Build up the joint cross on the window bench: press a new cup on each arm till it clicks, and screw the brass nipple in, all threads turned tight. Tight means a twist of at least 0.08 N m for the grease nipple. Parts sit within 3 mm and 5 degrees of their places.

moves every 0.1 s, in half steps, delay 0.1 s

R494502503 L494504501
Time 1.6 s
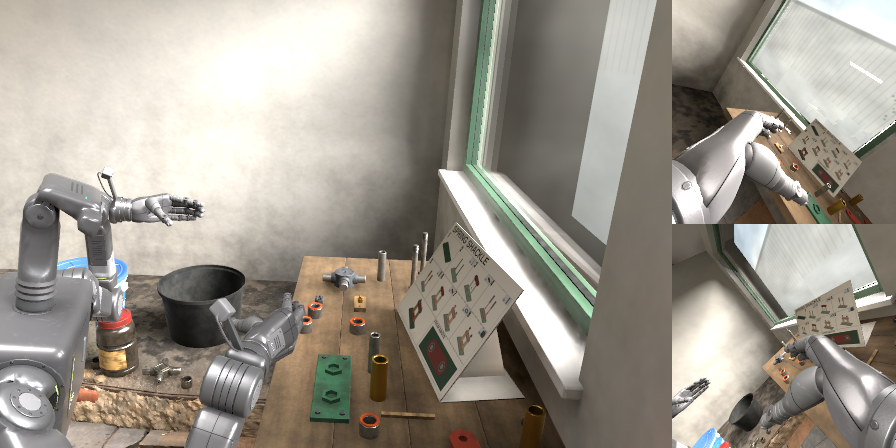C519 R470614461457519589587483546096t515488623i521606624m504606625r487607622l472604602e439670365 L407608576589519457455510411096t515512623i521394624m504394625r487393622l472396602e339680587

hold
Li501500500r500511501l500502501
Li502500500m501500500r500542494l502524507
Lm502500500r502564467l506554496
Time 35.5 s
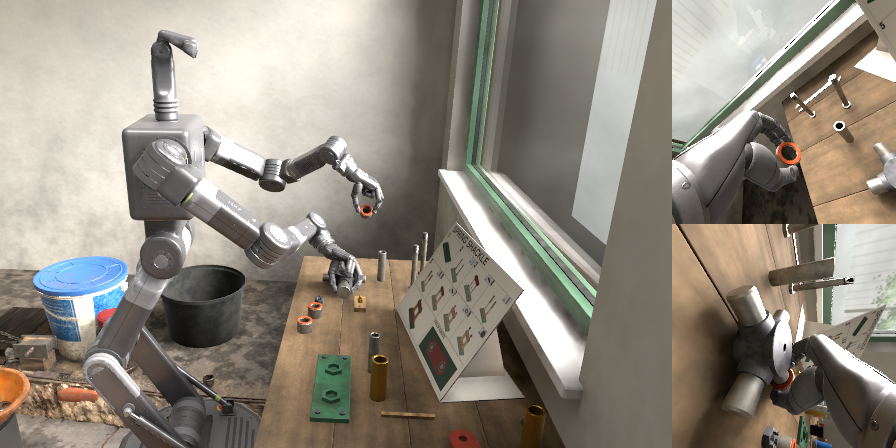C519 R511677617501576434600495496033t514521624i524568625m506570624r490543556l478542551e459629577 L528631668505600506400505496034t515480624i524431625m506431625r490457556l478458551e448617713

R501500528
R501500530
R502500522
R501502512
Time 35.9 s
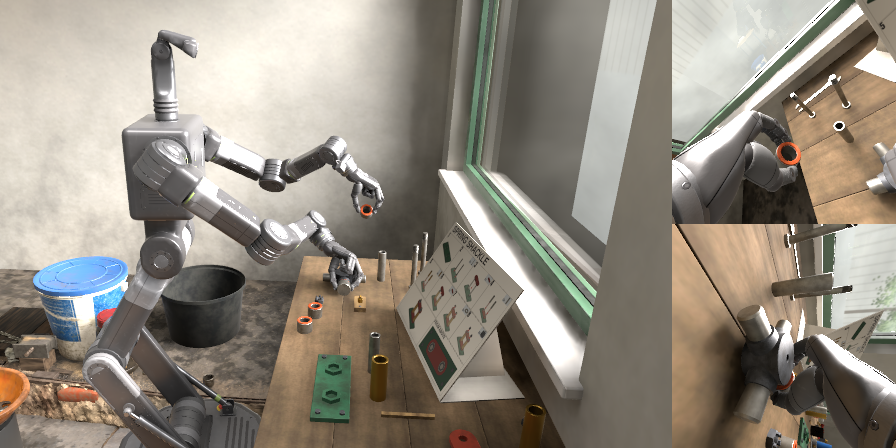C519 R511677622501576435600495496033t514521624i524567625m506570624r490543556l478542551e459629582 L528631668505600506400505496034t514480624i524431625m507430625r490457556l478458551e448617713

hold
hold
Lt503477495m499512496
Rt502517496i498492498m500492497
Rt501506499i499497499m500497499
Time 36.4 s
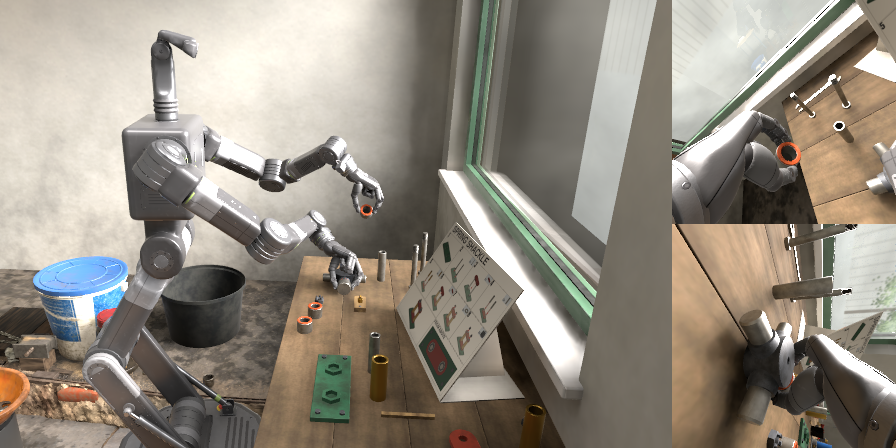C519 R512677623501576435600495496033t514521624i524567625m506570624r490543556l478542551e459629583 L528631668505600506400505496034t514480624i524431625m507430625r490457556l478458551e448617713

Rt500499500i500501500m500501500
Rt499499500i501501500
Rt499499500i500502500m500502500
Rt500498500i500502500m500502500
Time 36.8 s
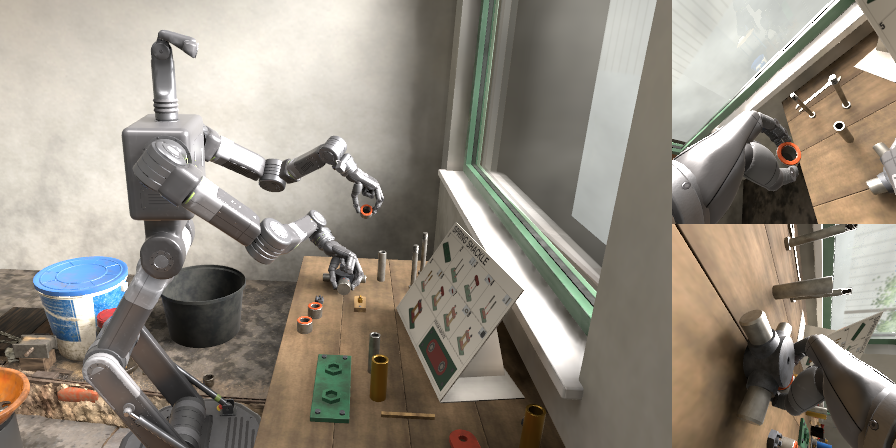C519 R512677623501576435600495496037t515519624i524569625m506571624r490543556l478542551e459629583 L528631668505600506400505496034t515480624i524431625m507431625r490457556l478458551e448617713

Rt500495500i500507500m500506500r500499501l500499501
Rt500495500i500509500m500506501r500499502
Rt500497500i500507500r500500505l501498505
Rr500499504l501499503
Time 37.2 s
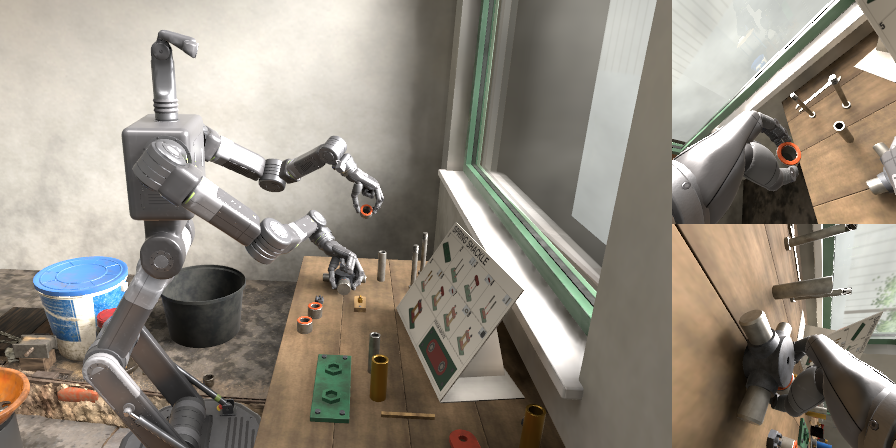C519 R512677623501576435600495496046t514515624i524575626m506576624r490542557l478541551e459629583 L528631668505600506400505496034t515480624i524431625m507431625r490457556l478458551e448617713

R500498502t501501500r500499507l501499506
R500476498502500500500l500499504
R499452492508500497500r500499505l500499504
R498450476519496492500r500500502l500500502e518490430
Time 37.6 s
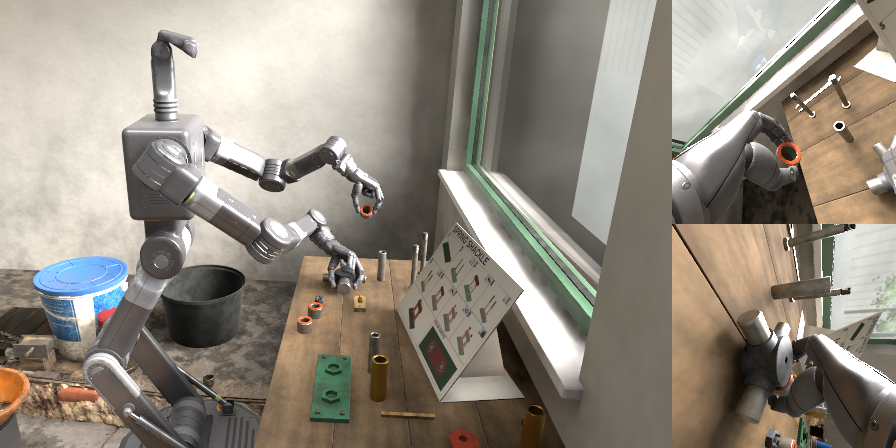C519 R511676622501576435600495496049t515515624i524578625m506578625r490541564l479539557e459628582 L528631668505600506400505496034t515480624i524431625m507431625r490457556l478458551e448617713

R496466458529494489500 Lt503477494
R495480446537494489500
R495488446539492490500t500503500i500497500m500498500 L498504500502500500500
R495490446539492488500t500505500i500495500m500496500 L492518499508502499500
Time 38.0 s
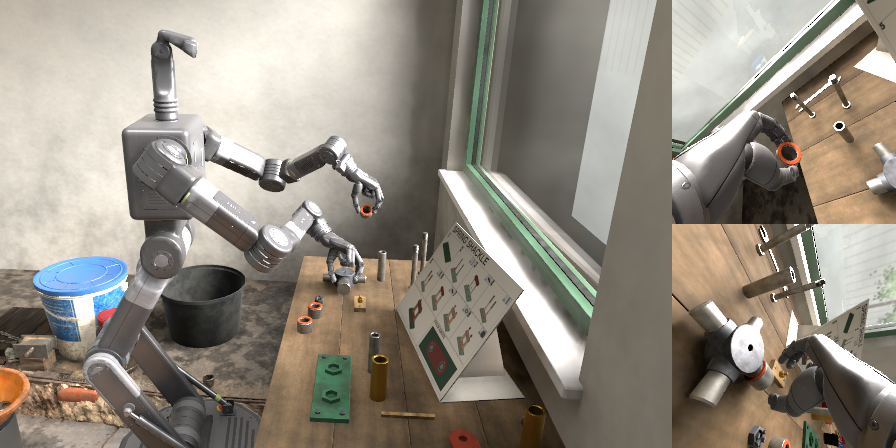C519 R511668616508586450599489498049t515515624i524578625m506578625r490541566l478539559e460628565 L528631668505600506400505496034t515480624i524431625m507431625r490457556l478458551e448617713

R495490448537490489500t500505500i500495500m500496500 L484532496518502500500
R493490448537490489500t500504500i500495500m500496500 L475550490528502501500
R493492448539490490500t500504500i500495500m500496500 L470558485534502501500
R495494446539488490500t500504500i500495500m500496500e449482386 L466566483536504501500
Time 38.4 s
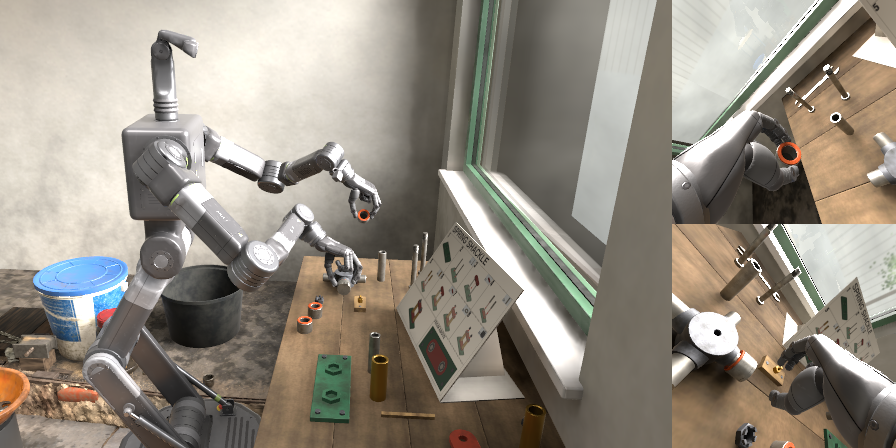C519 R510666606518595475598481500039t515520624i524573625m506574625r490541566l478539559e454630543 L526636667505599516400505498034t516480624i524431625m507431625r490457556l478458551e447619712

R497492446539488488500t500504500i500494500m500496500e443472387 L466566485538504500500
R495492446537488489500t500504500i500494500m500496500 L466566485538502500500
R495494450537486491500t500504500i500494500m500496500 L468566485538502498500
R496496456531486493500t500504500i500494500m500496500 L468574483536502499500
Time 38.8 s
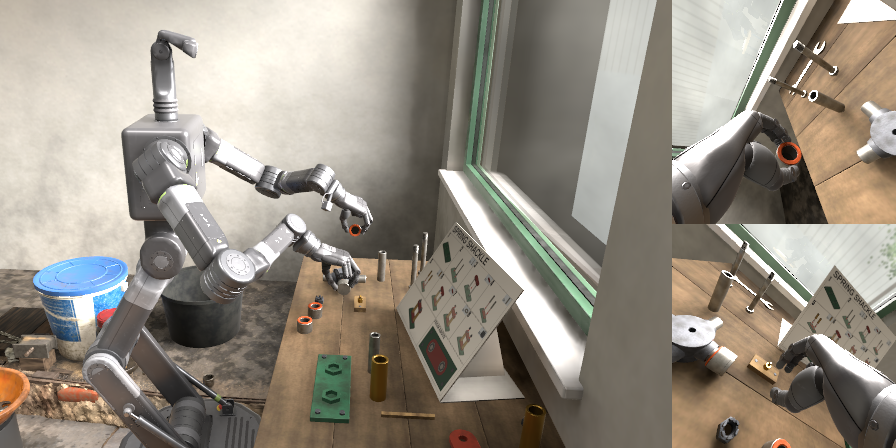C519 R510664596526596502596474502029t515524624i524566626m506569625r490541566l478539559e442626521 L519648664506591541400505502034t516480624i524431625m507431625r490457556l478458551e447623708

R497496466526490494500t500504500i500494500m500496500 L470576481534504499500e501518466
R498498482514494497500t499504500i500494500m500496500 L478568482522502500500e501514468
Rt499505500i500494500m500496501 L491556485512500501500
Rt500505500i500494500m500496501 L497538490
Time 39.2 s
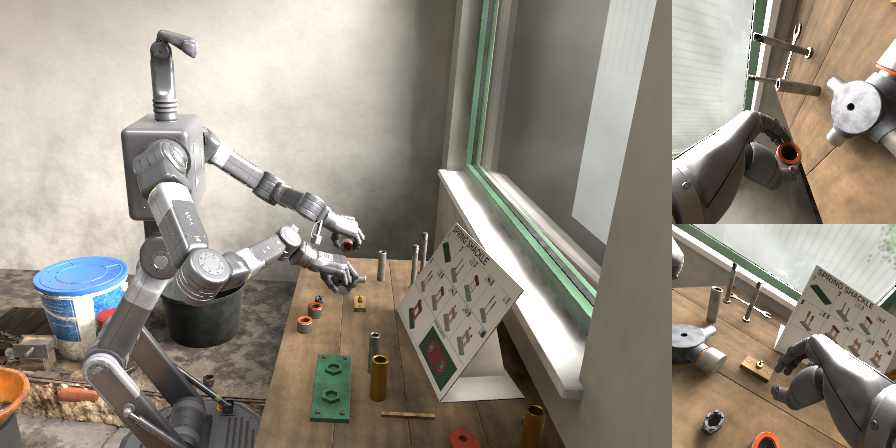C519 R509662589529593521595469504018t515528624i524559626m506564625r490541566l478539559e433621509 L513662661507580560400506505034t516480624i524431625m507431625r490457556l478458551e446627703

Rt500505500i500494500m500495500
Rt500505500i500495500m500494500 L502506500
Rt500505500m500494500
Rt500505500m500495500
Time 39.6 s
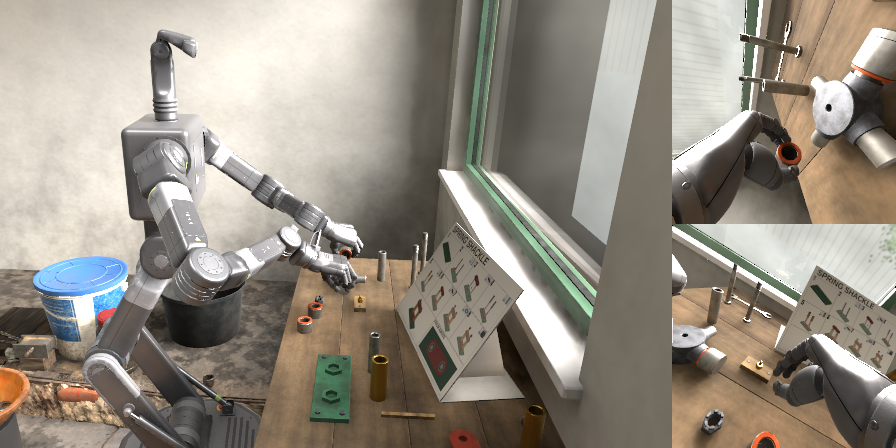C519 R509662589529593522595469504007t515534624i524553626m506559626r490541566l478539559e433620509 L513666659507579562400505504034t516480624i524431625m507431625r490457556l478458551e445629700

Rt500505500m500494500
Rt500505500
Rt500501499i499499499m500499499
Rt501507498i499496499m500497498r500500499l501500499
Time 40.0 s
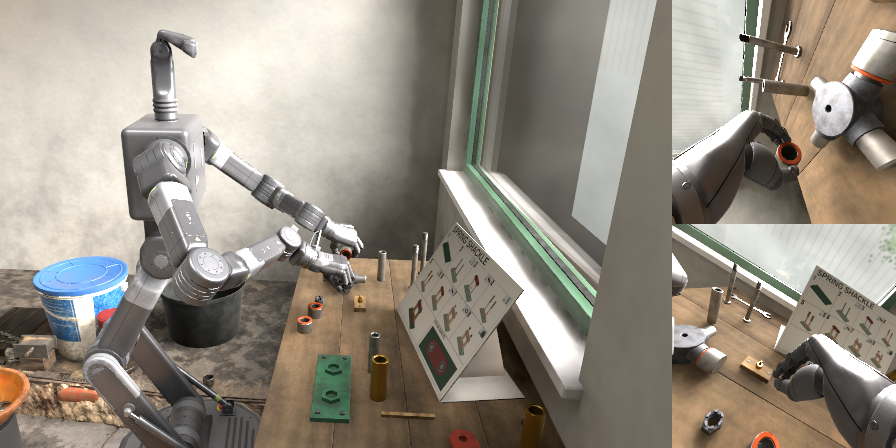C519 R509662589529593522595469504000t515540625i524551626m506552626r490541566l478539559e433620509 L513666659507579561400505504034t516480624i524431625m507431625r490457556l478458551e445629700

Rt501515494i498493497m500493496r500500497l501500498
Rt502522491i497489495m499489495l501500497 L502500502
Rt501514495i498493497m500494497r500500497
Rt501504499i499498499m500499500r500500497l501500498
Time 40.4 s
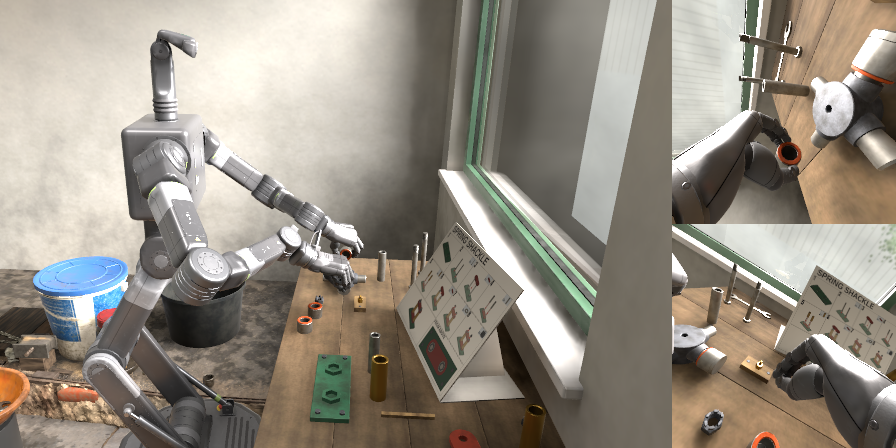C519 R509662589529593521595469504000t515544623i524549625m505549624r490541563l479539557e433620509 L513666659507579561400505504034t516480624i524431625m507431625r490457556l478458551e445628700

Rt501501500i499499500m501500500r500500497l500500498
Rt500501499i500499500r500500497l500500498 Lt500476494
Rm500500499r500501498l500501498 L502512498502502500500
Rl500501499 L501530492506502499500
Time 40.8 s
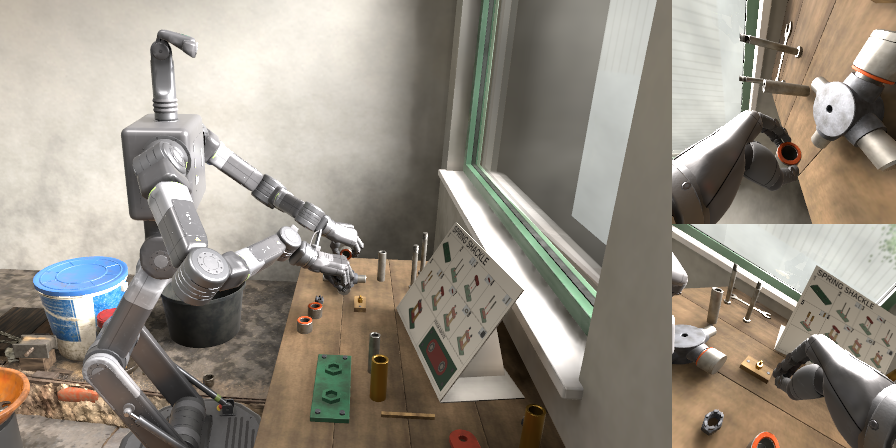C519 R509662589529593522595469504000t515542624i524551626m506550625r490540560l479540555e433620509 L513666659507579561400505504034t516480624i524431625m507431625r490457556l478458551e445628700

Ri499498499r500501500l500501500 L499544488508502499500
Rl500500501 L499548484508500499500
Rm500499500r500500501 L501540484508500499500
Rt500503500m500498500 L500528480
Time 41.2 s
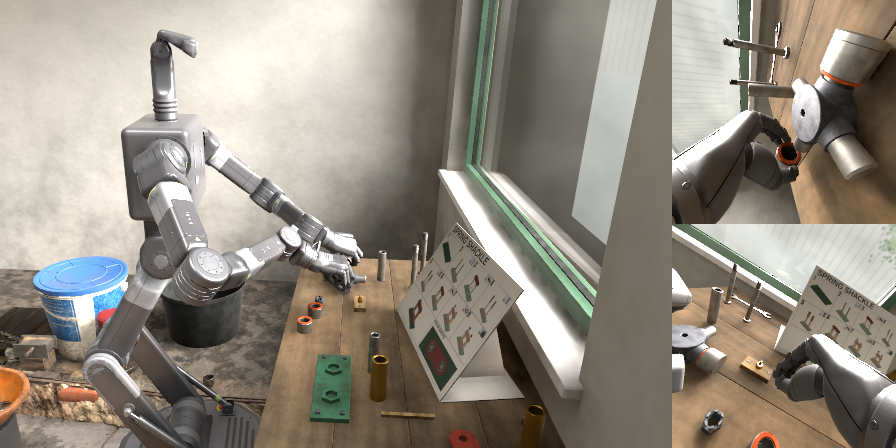C519 R509662589529593521595469504000t515542623i524550625m506551624r490541560l478540554e433620509 L513674657508575565400505505034t515480624i524431625m507431625r490457556l478458551e445631696

L500514482
L500506482
L500502482
L500502480
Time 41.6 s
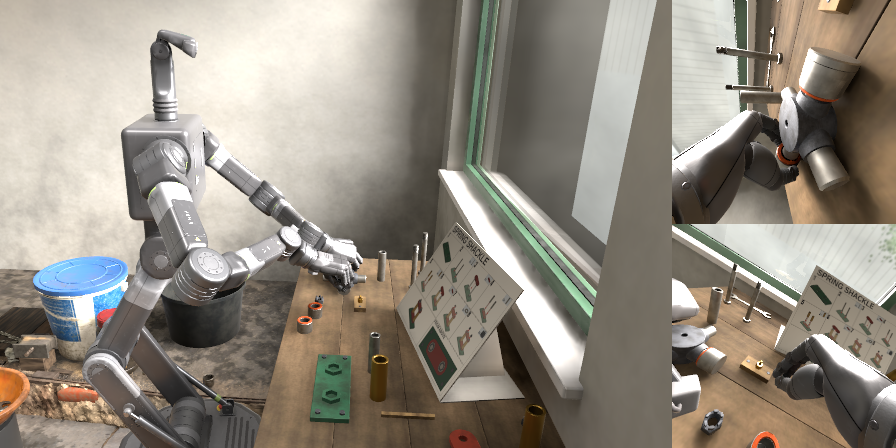C519 R509662589529593521595469504000t515542624i524550626m506551625r490541560l478540555e433620509 L513676653508574566400506506034t515480624i524431625m507431625r490457556l478458551e445632691

L500502478
L500502478
L500502482
hold
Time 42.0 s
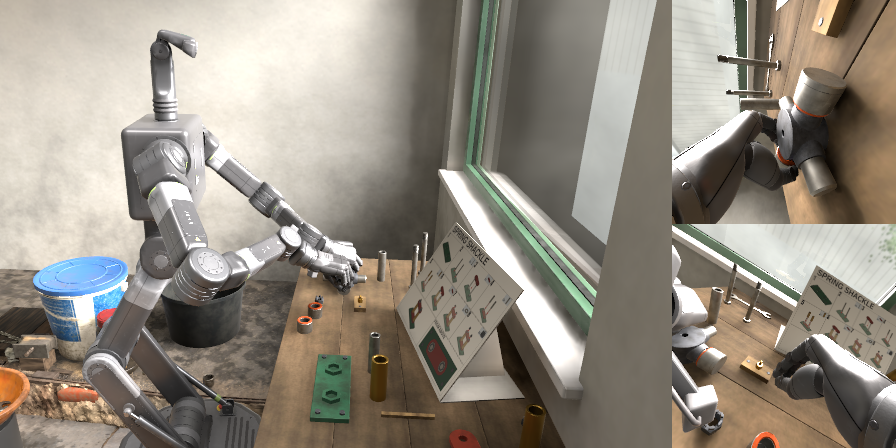C519 R509662589529593522595469504000t515542624i524550626m506551625r490541560l478540555e433620509 L512676648508574566400506506034t515480624i524431625m507431625r490457556l478458551e445632687

hold
hold
Lt501482496i499508498m499509497
Lt500494499i500503500m500503499
Lt500501500i500499500m500499500
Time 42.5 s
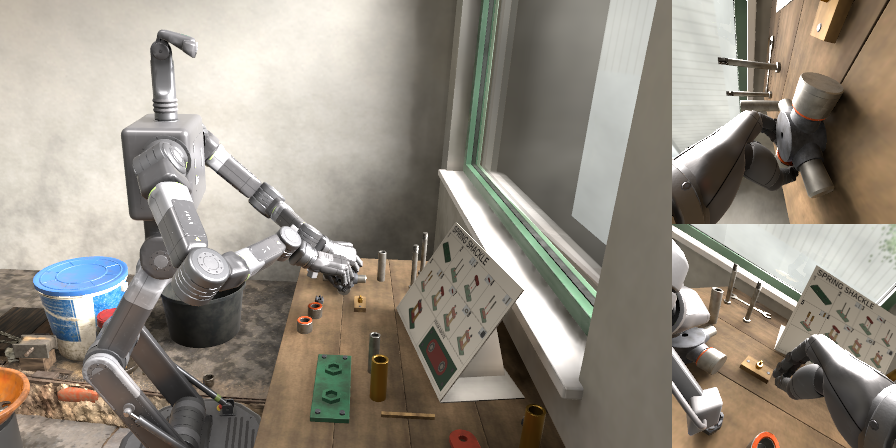C519 R509662589529593521595469504000t515542624i524550626m506551625r490541560l478540555e433620509 L512676648508574566400506506034t515480624i524430625m507431625r490457556l478458551e445632686

Lt500501500i500499500m500499500
Lt500502500i500498500m500498500
Lt500502500i500498500m500498500
Lt500505500i500494500m500493500r500501501l500501501
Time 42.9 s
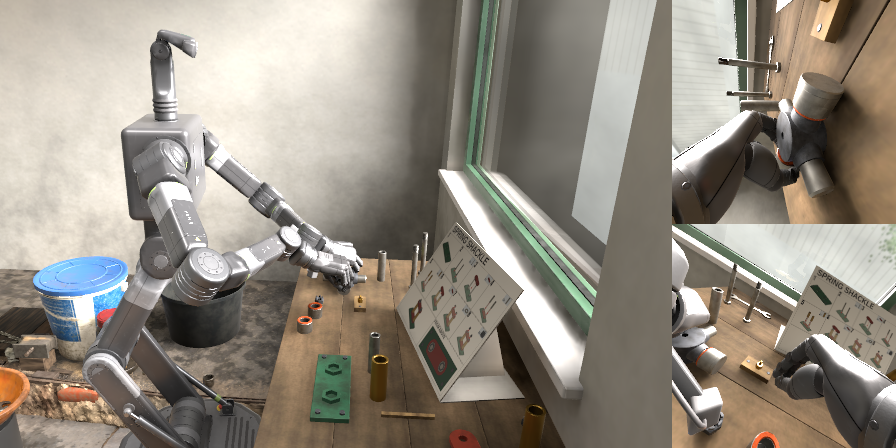C519 R509662589529593522595469504000t515542624i524550626m506551625r490541560l478540555e433620509 L512676648508574566400506506039t515482625i524428625m507429625r490457556l478458551e445632686

Li500493500m500493500r500502504
Lt500502500l501502505
Lr500501507l501501504
L502498502t500499500
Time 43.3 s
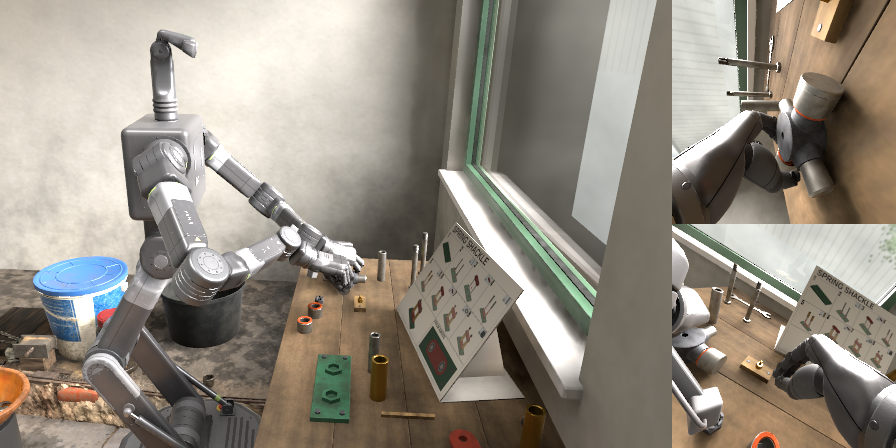C519 R509662589529593522595469504000t515542624i524550626m506551625r490541560l478540555e433620509 L512676648508574566400506506050t515486625i524421625m507421625r490459560l478460554e445632686

L502474504498500500500r500500504l501501503e513486509
L503448506492502499500r500500502e516480523
L501438514480504496500r500500502l500501503
L500446522467504495500l500500502
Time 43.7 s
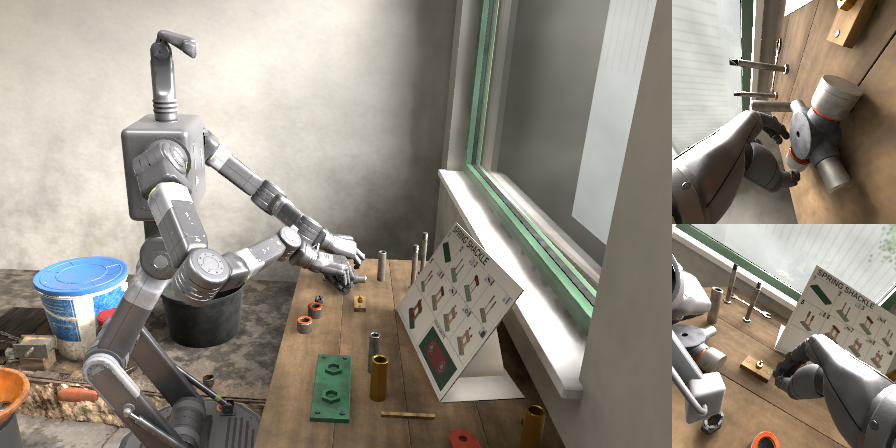C519 R509662589529593522595469504000t515542624i524550626m506551625r490541560l478540555e433621509 L512669648509577564400507507049t515486625i524421625m507421625r490459565l479461557e447630688

L499460528461506494500
R501506506 L499470528459506492500t500497500i499503500m499503500
R502518526 L499482528459508492500t500495500i499505500m499505500
R504534548502500500500 L501490528459508492500t500495500i500505500m500505500
